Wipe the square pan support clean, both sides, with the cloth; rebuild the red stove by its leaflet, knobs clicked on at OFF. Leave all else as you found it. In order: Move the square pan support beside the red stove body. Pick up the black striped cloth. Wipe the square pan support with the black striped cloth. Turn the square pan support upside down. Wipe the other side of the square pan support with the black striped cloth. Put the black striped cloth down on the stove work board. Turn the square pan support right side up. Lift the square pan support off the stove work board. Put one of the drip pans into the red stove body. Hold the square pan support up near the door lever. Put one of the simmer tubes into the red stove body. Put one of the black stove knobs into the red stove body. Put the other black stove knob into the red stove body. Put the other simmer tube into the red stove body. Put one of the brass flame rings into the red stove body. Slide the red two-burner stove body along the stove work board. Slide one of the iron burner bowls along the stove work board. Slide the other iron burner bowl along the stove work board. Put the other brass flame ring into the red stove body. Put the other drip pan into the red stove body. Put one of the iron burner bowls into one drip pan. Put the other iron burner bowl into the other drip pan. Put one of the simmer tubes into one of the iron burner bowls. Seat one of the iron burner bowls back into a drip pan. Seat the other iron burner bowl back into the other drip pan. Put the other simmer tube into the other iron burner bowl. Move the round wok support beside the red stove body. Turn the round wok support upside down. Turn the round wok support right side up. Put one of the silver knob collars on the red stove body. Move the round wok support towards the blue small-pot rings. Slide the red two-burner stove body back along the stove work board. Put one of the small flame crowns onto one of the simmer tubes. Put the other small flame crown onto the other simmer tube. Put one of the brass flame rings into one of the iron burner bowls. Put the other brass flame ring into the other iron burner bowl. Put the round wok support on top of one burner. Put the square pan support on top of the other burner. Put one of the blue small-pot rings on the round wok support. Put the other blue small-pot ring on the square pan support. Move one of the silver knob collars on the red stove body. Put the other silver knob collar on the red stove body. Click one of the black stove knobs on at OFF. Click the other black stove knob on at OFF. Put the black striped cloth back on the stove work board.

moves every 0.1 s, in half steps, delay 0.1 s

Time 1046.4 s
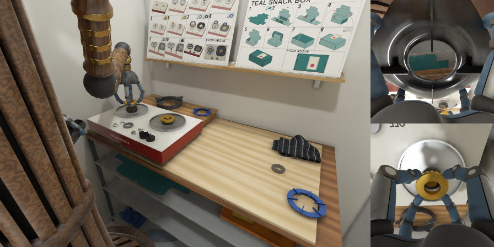C528 R416601507499600500485500599074t500454678i546500678m501547678r453500678e426546405 L359607413512598513401513495195t500626667i627500667m500373667r373500667e321526305

Lt494458511
Lt494458511
Lt494458511
Lt494458511
R501500497 Lt494458511
R500504496t500510497i486501495m498486496r514499496 Lt494458511
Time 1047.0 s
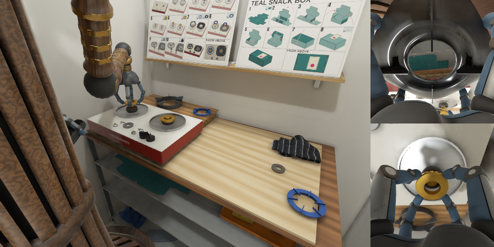C528 R417602508500600500484500599074t500454678i546500678m501547678r453500678e427546405 L359607413512598513401513495195t500626667i627500667m500373667r373500667e321526305

R500512496 Lt494458511
R500516496 Lt494458511
R501520497 Lt494458511
R501520497 Lt494458511
R501518497 Lt494458511
